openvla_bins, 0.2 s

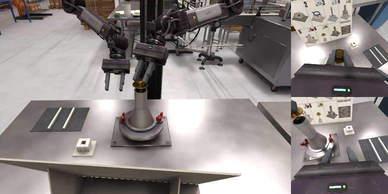R -128 -38 758, -6 95 -29, -100 -4 6, 47. L -17 -61 620, -36 91 -21, -88 -26 40, 25. Base. Camera 1296, 0 -84 -54

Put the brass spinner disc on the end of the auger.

128 128 128 128 128 128 109 129 132 131 128 128 128 1 128 128 128
